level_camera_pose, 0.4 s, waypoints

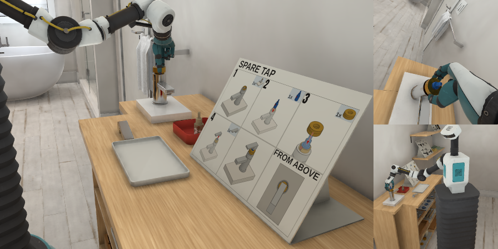R -99 271 1347, 0 100 0, -1 0 100, 40, tips 13 19 124, 24 74 125, 6 74 125, -10 40 61, -21 40 55. Base. Camera 1286, 0 34 94, 100 0 0
R475568587500600500499500600040t500500500i500500500m500500500r500500500l500500500 B500500500

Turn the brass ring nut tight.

R475568587499600500569500572026t504510499i499495499m500495499r500501495l500501497
